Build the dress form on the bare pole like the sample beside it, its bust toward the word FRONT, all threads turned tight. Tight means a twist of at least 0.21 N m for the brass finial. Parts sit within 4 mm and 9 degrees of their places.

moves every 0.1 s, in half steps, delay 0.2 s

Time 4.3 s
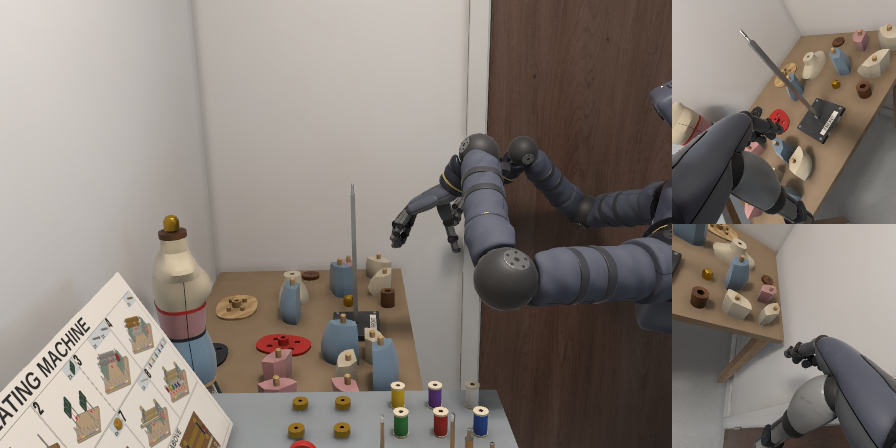C517 R588625656500600500412500548096t515488623i521606624m504606625r487607622l472604602e665626676 L542606563500600500588500452096t515512623i521394624m504394625r487393622l472396602e560592478

hold
Lm500502500
Li498500500m500519499r500511501l500502501
Li496500500m500544485r500542494l502524507
Li495500500m501556462r502564467l506554496
Lm502543456r503552448l507562468
Li498500500m502519468r502525453l504539454
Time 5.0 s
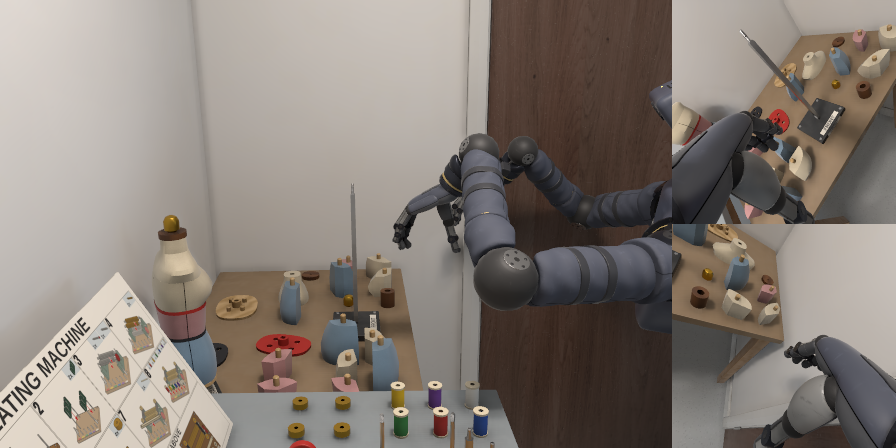C517 R588625656500600500412500548096t515488623i521606624m504606625r487607622l472604602e665626676 L542606563500600500588500452081t515512623i517394624m504437610r488435615l474421609e560592478

Lr501504475l502513465
Lm501501494l501500485
Lm500500495r500500497l501500497
Rm500498500 Ll501500498
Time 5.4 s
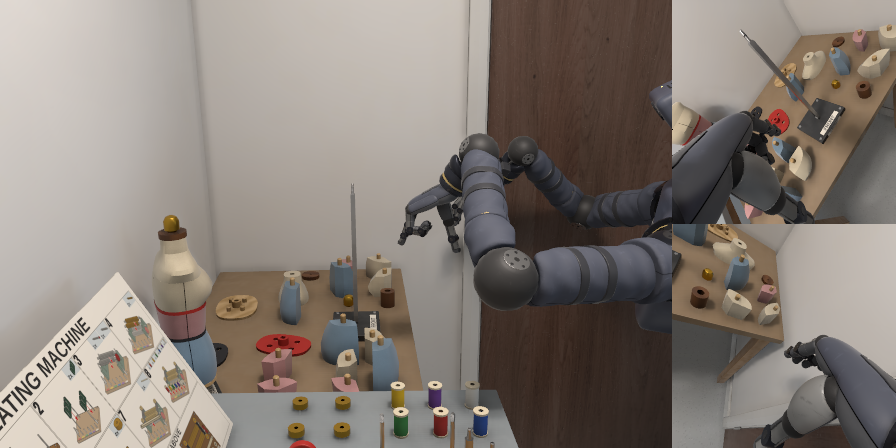C517 R588625656500600500412500548096t515488623i521606624m504606625r487607622l472604602e665626676 L542606563500600500588500452071t515512623i516395624m506456578r490460568l479462564e560592478

Ri498500500m500481499r500489501l500498501 Ll500500498
Ri496500500m500456485r500458494l502476507
Ri495500500m502444462r502436467l506446496 Ll500500498
Rm502457456r503448447l507438468
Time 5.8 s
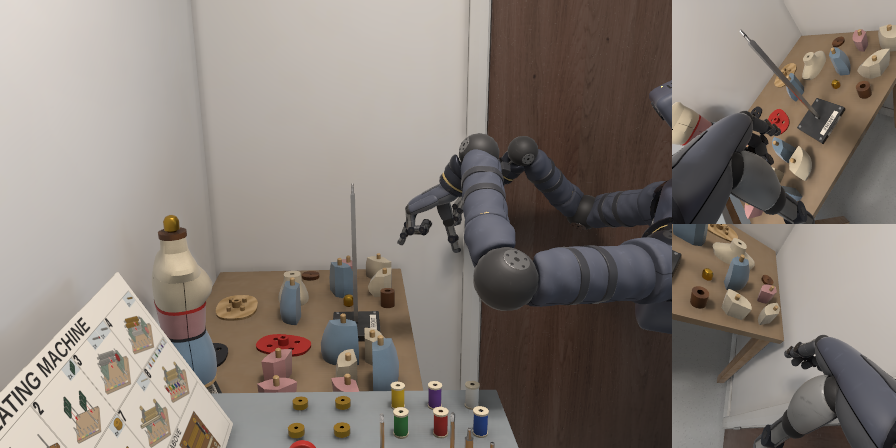C517 R588625656500600500412500548093t515488623i519606624m504585623r487592623l472598605e665626676 L542606563500600500588500452072t515512623i516395624m506456574r490460566l479462562e560592478

Ri498500500m502481468r502477454l504461454
Rr501496475l502488462
Rm500499494r500500493l500501483
Rm500500495r500500498
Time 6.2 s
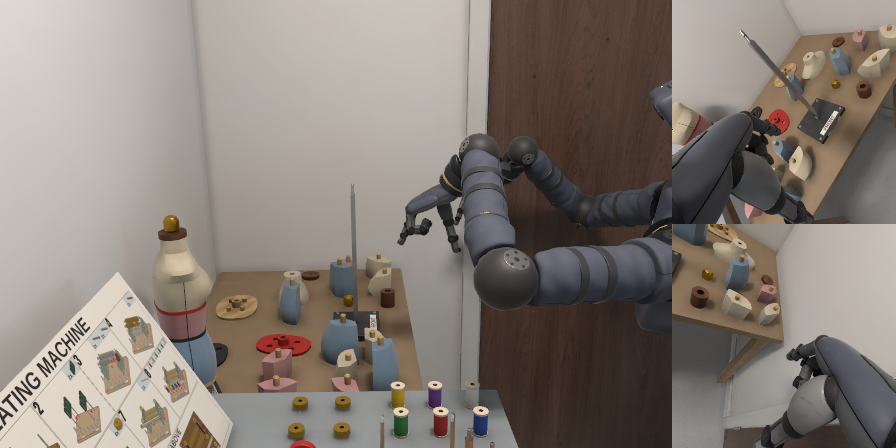C517 R588625656500600500412500548072t515488623i516605624m506544579r490541570l478539566e665626676 L542606563500600500588500452072t515512623i516395624m506456574r490460566l479461560e560592478

R500498500r500500498 L500498500
R500492500l501500499e500492500 L500492500e500492500
R500484500e500484500 L500484500e500484500
R500476500e500476500 L502476500e500476500
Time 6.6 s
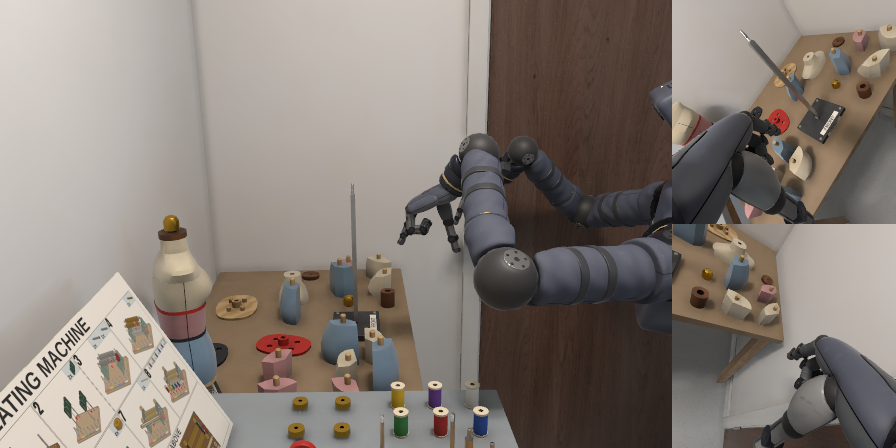C517 R588624656500600500412500548072t515488623i516605624m506544574r490540566l478539560e665625676 L542605563500600500588500452072t515512623i516395624m506456574r490460566l479461560e560591478

R500470500e500470500 L502470500e500470500
R500464500e500464500 L500464500e500464500
R502458498e500460500 L500458500e500460500
R502452498e498456500 L500452500e500456502
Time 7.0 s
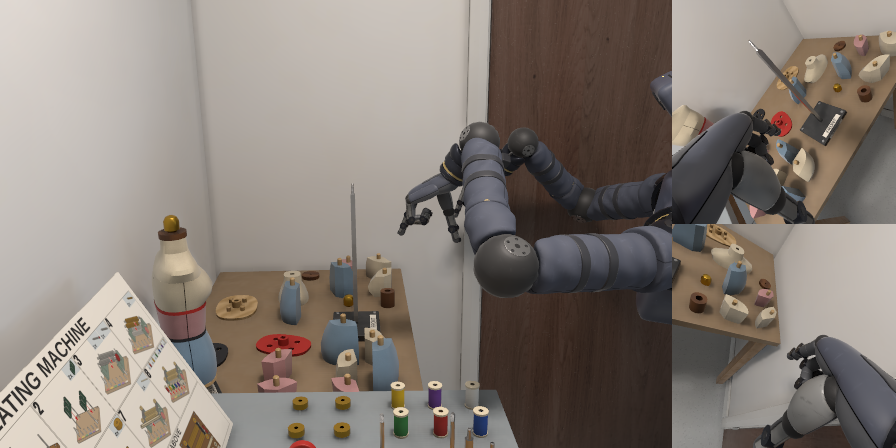C517 R588618657500600500412500548072t515488623i516605624m506544574r490540566l479539560e665619676 L542598563500600500588500452072t515512623i516395624m506456574r490460566l479461560e560585478

R500448500e496454499 L500448498e500454502
R500452500e498454500 L500452498e500456500
R500456500e500456500 L500456500e500456500
R500458500e500458500 L500458500e500456500
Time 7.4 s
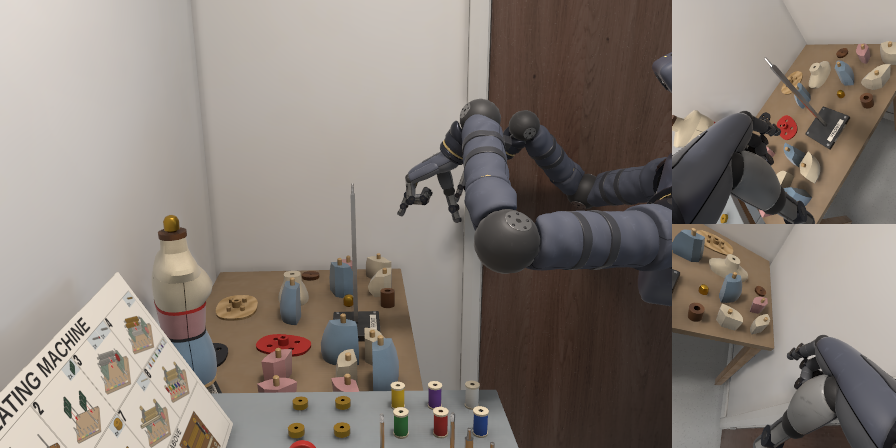C517 R588607656500600500412500548072t515488623i516605624m506544574r490540566l479539560e664608676 L542587563500600500588500452072t515512623i516395624m506456574r490460566l479461560e559575479

R500458500e500458500 L500458500e500458500
R500458500e500458500 L500458500e500458500
R500458500e500458500 L500458500e500458500
R500460500e502460500 L500460500e500460500
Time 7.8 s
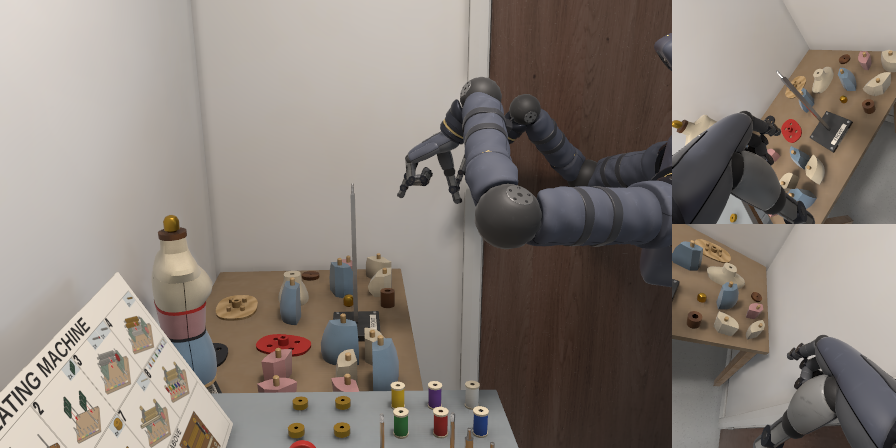C517 R588597656500600500412500548072t515488623i516605624m506544574r490540566l479539560e664599676 L542578563500600500588500452072t515512623i516395624m506456574r490460566l479461560e560565479

R500460500e502458500 L500458500e500458500
R500456500e500456500 L500456500e500456500
R500454500e500456500 L500454500e500456500
R500458500e502458500 L502458500e500456500
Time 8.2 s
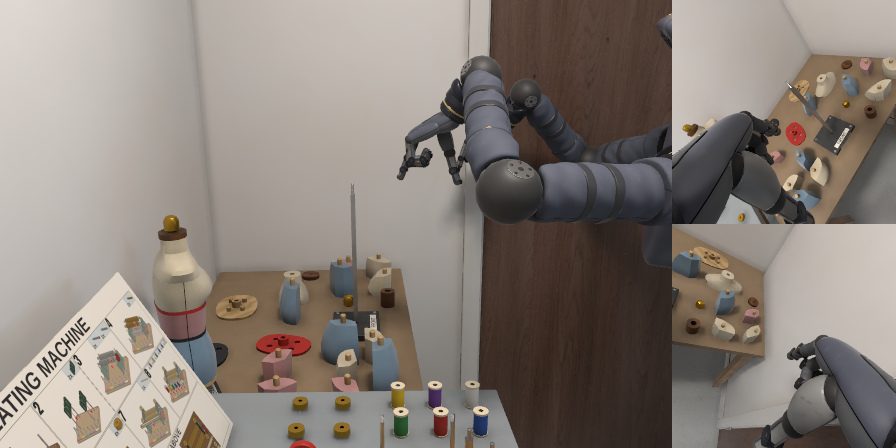C517 R588588656500600500412500548072t515488623i516605624m506544574r490540566l479539560e664590676 L542569563500600500588500452072t515512623i516395624m506456574r490460566l479461560e559556479

R500458500e502458500 L500458500e500456500
R502456500e500456500 L500456500e500456500
R500456500e500456500 L500458500e500458500
R500458498e500456500 L500458500e500458500
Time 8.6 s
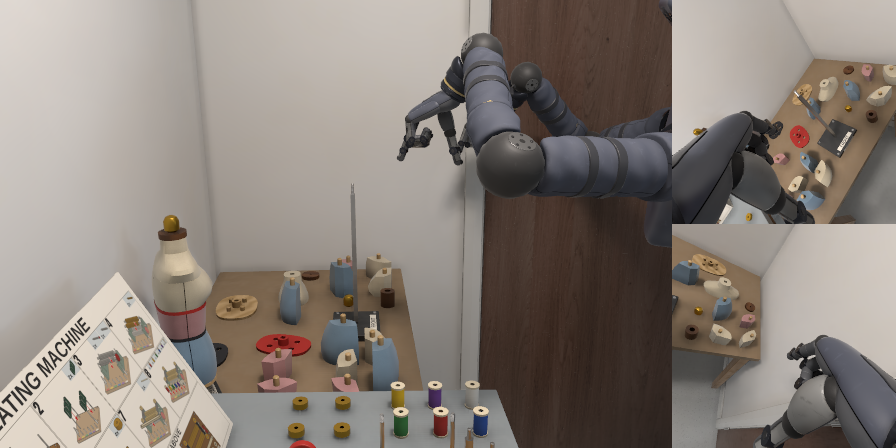C517 R588578657500600500412500548072t515488623i516605624m506544574r490540566l479539560e664580676 L542559563500600500588500452072t515512623i516395624m506456574r490460566l479461560e559546479

R500456498e500456500 L500456500e500456500
R500456500e500456500 L500456500e500456500
R500456500e500458500 L502456500e500456500
R502458500e500458500 L502458500e500458500
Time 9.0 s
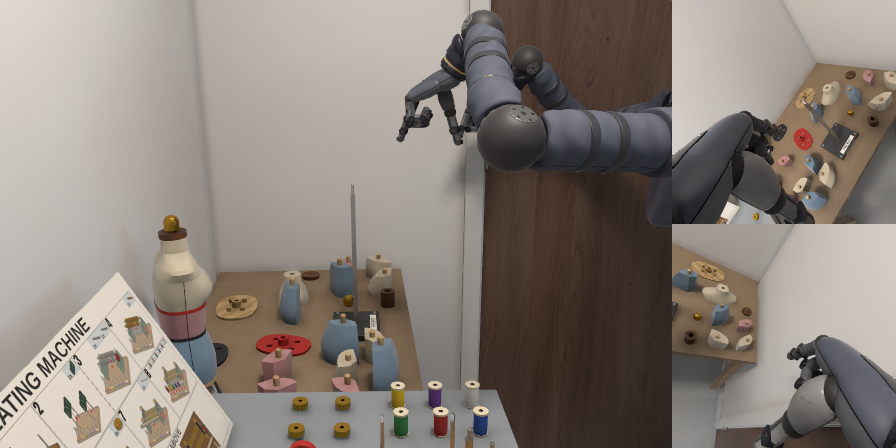C517 R588569656500600500412500548072t515488623i516605624m506544574r490540566l479539560e664570676 L542549563500600500588500452072t515512623i516395624m506456574r490460566l479461560e559536479

R502458500e500460500 L500460500e500460500
R500458500e500458500 L500458500e500458500
R500456500e500456500 L500456498e500456500
R500458500e500456500 L500456498e500456498
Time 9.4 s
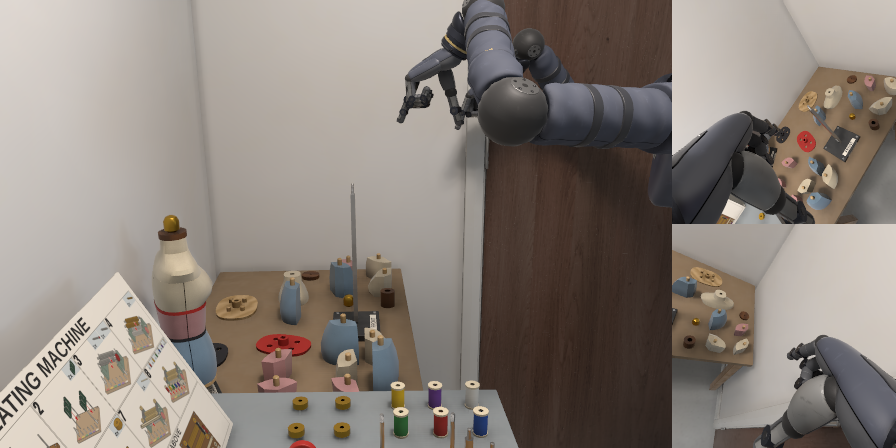C517 R588559656500600500412500548072t515488623i516605624m506544574r490540566l479539560e664561676 L542540563500600500588500452072t515512623i516395624m506456574r490460566l479461560e559527479

R500458500e500458500 L500458500e500458500
R500458500e500458500 L500456500e500458500
R500458500e500458500 L500458500e500458500
R500460500e502460500 L500462500e500460500
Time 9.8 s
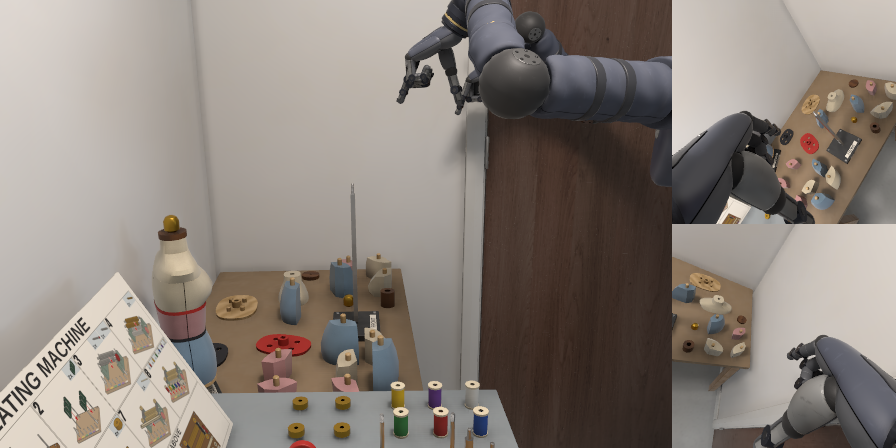C517 R588550656500600500412500548072t515488623i516605624m506544574r490540566l479539560e664551676 L542531563500600500588500452072t515512623i516395624m506456574r490460566l479461560e559518479

R500466500e504462501 L500466500e500462498
R500472500e506468501 L500472500e501466496
R502480500e504478501 L502480500e500476498
R502488500e500488500 L502488500e498486500
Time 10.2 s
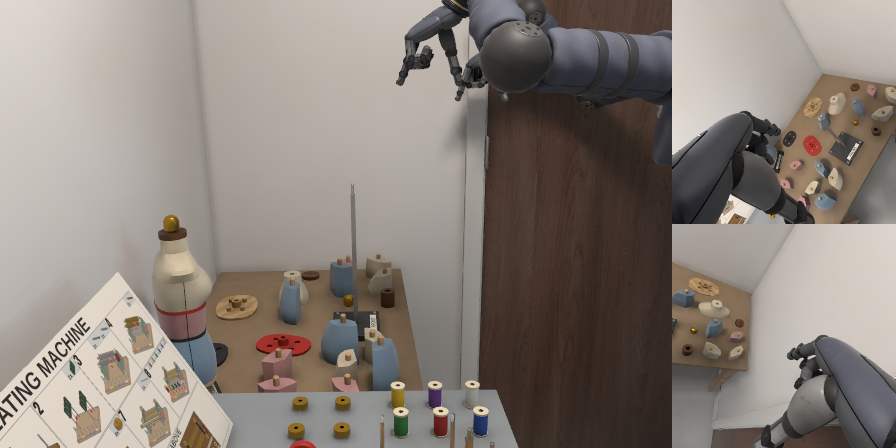C517 R588542656500600500412500548072t515488623i516605624m506544574r490540566l479539560e665543676 L542523563500600500588500452072t515512623i516395624m506456574r490460566l479461560e560509478

R500494500e498494500 L500494500
hold
hold
hold
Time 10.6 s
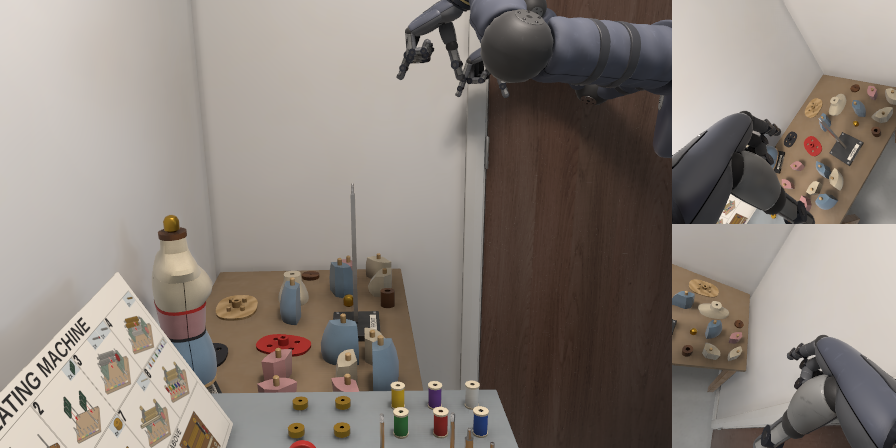C517 R588541656500600500412500548072t515488623i516605624m506544574r490540566l479539560e665542676 L542522563500600500588500452072t515512623i516395624m506456574r490460566l479461560e560508478

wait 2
L502502500500502498500
L504510501500506498500e500512500
L508516501501510496500e498526502
L510522503501514492500e498530500
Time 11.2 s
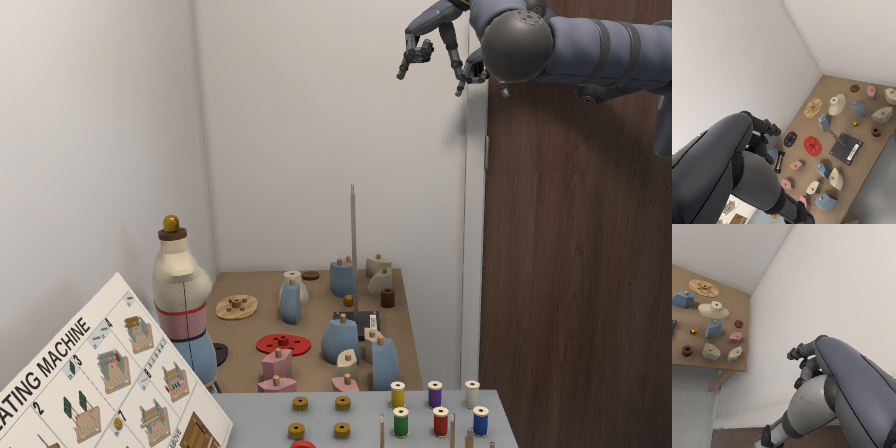C517 R588541656500600500412500548072t515488623i516605624m506544574r490540566l479539560e665542676 L543522563501600500587499451072t515512623i516395624m506456574r490460566l479461560e560509478

L512530504501516492500e499536496
L514534500503518490500e502546496
L516536498503522490500e505554493
L517540496503522490500e507560493
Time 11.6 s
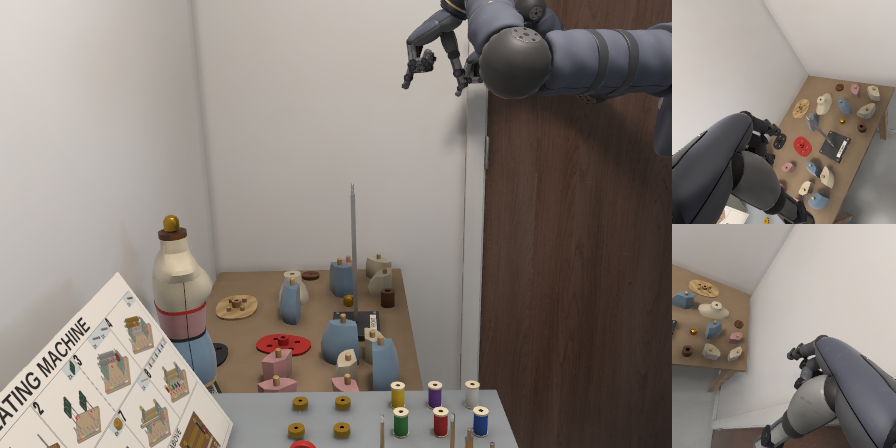C517 R588541656500600500412500548072t515488623i516605624m506544574r490540566l479539560e665541676 L545528564506600500581495442072t515512623i516395624m506456574r490460566l479461560e560517477

L517544494506522489500e511566491
L517544490507524489500e516566486
L516542486507524491500e520564482
L515544480507520491500e525562479
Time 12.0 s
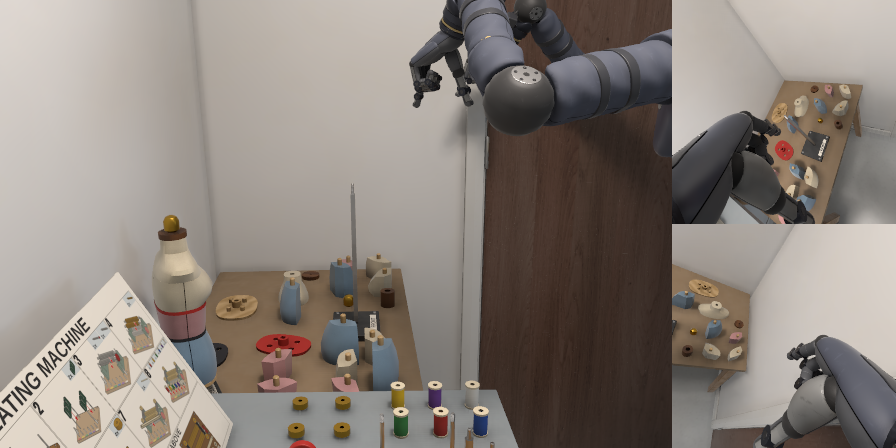C517 R588541656500600500412500548072t515488623i516605624m506544574r490540566l479539560e665541676 L549537563514599502569492428072t515512623i516395624m506456574r490460566l479461560e562531475

L513542477509518493500e531564478
L511542475509518495500e533560476
L512540473509516495500e536552474
L510536471508512497500e538548475
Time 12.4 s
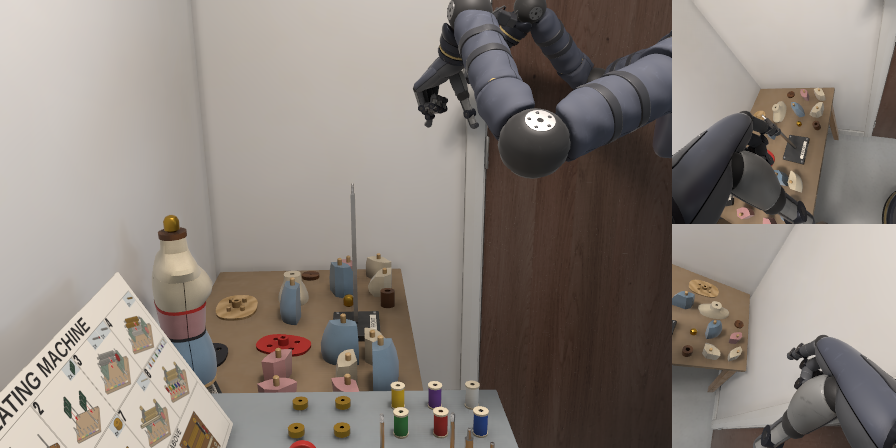C517 R588541656500600500412500548072t515488623i516605624m506544574r490540566l479539560e665541676 L552546559521598506557493418072t515512623i516395624m506456574r490460566l479461560e569545470

L508532471506510499500e535540476
L508530473504510499500e533534476
L507526477504508501500e531526480
L507522479504506501500e529524482
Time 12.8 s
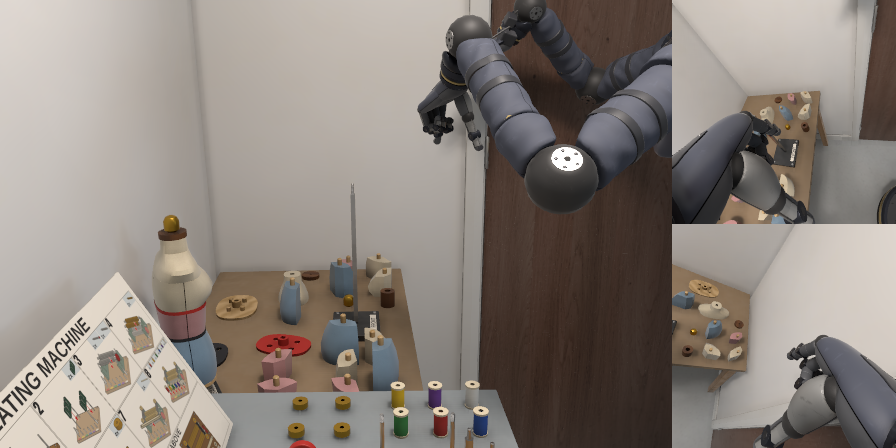C517 R588541656500600500412500548072t515488623i516605624m506544574r490540566l479539560e665541676 L554554553523597510549497413072t515512623i516395624m506456574r490460566l479461560e576554464

L505516480502504500500e522516485
L502512486502504500500e516510488
L501508492e509506493
hold
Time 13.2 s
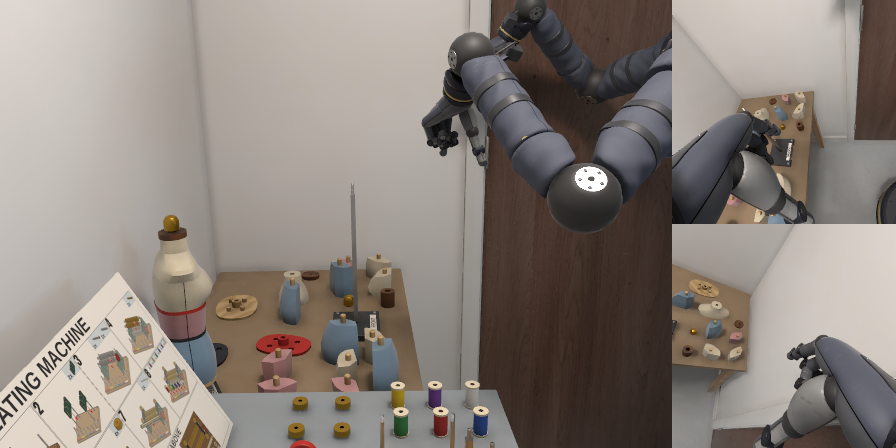C517 R588541656500600500412500548072t515488623i516605624m506544574r490540566l479539560e665541676 L556559548523597511545500411072t515512623i516395624m506456574r490460566l479461560e582558461

hold
hold
R500500498
R499506496500496500500
R495518489498492502500
